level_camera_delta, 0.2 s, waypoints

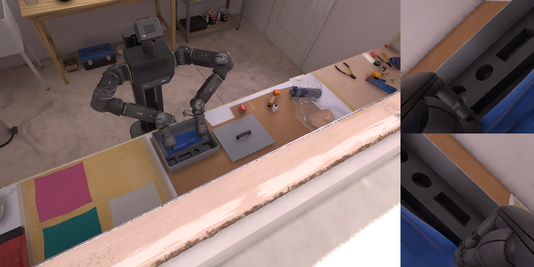R -77 1191 710, 4 100 2, 53 0 -85, 0, tips 13 37 105, 18 41 105, 7 43 108, -10 38 102, -24 40 92. L 75 1191 791, -5 100 -2, -42 0 91, 0, tips 13 -33 105, 18 -38 104, 5 -40 106, -11 -38 102, -24 -40 92. Base. Camera 1248, 6 83 56, 100 -7 0

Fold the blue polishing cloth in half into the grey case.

R504516493500500500500t503526488i499487493m498489494r500501500l500500500 L504515493500500500500t502475489i498511495m499508496r500500500l500500500 B500500500
